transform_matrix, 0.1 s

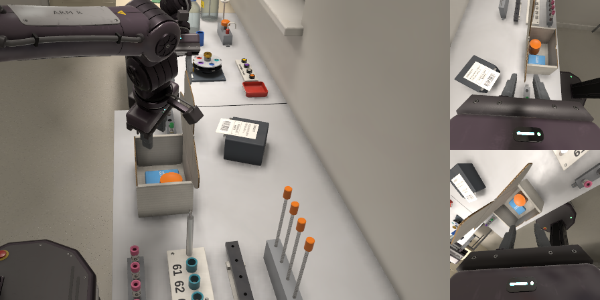R 465 -220 255, 1 38 -92, -59 -75 -31, 39. L 553 79 214, 0 -67 -74, -100 0 0, 34. Base. Camera 433 -951 776, 19 77 -60, 98 -19 7
right matrix: 0.811 -0.585 0.013 0.465 -0.545 -0.747 0.380 -0.220 -0.213 -0.315 -0.925 0.255; gripper: 0.039
left matrix: 0.002 -1.000 0.001 0.553 -0.741 -0.002 -0.671 0.079 0.671 0.001 -0.741 0.214; gripper: 0.034
base: 0.000 0.000 0.000

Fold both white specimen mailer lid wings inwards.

right matrix: 0.975 -0.222 0.012 0.476 -0.205 -0.875 0.438 -0.247 -0.087 -0.430 -0.899 0.256; gripper: 0.034
left matrix: 0.002 -1.000 0.001 0.553 -0.741 -0.002 -0.671 0.079 0.671 0.000 -0.741 0.214
